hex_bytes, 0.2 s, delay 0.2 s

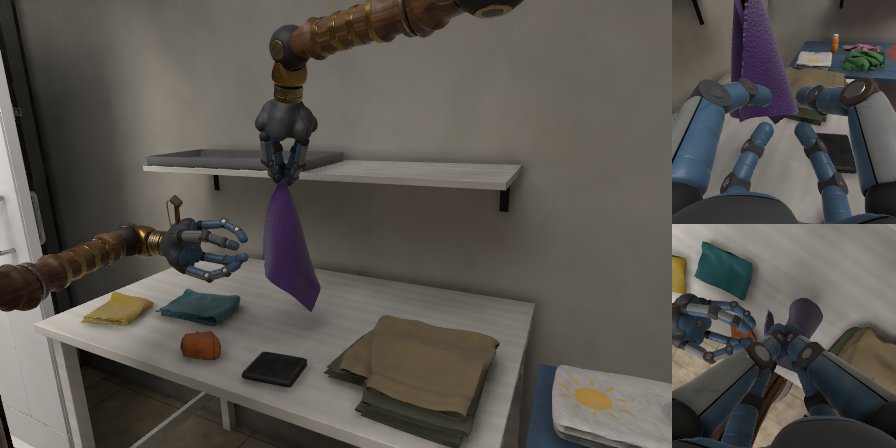R -123 147 1026, -14 93 35, 68 34 -64, 1, tips 0 -7 182, 9 2 183, 2 14 183, -12 -1 181. L -240 316 991, 98 7 -20, -10 -67 -74, 44, tips 0 32 179, 32 0 179, 0 -32 179, -32 0 179. Base. Camera 545, -1 25 97, 100 3 0

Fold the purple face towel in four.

800800800800800800FFF800800800800800800800800800800800800800800800800800800C5E800800800800800800800800800800800800800800800
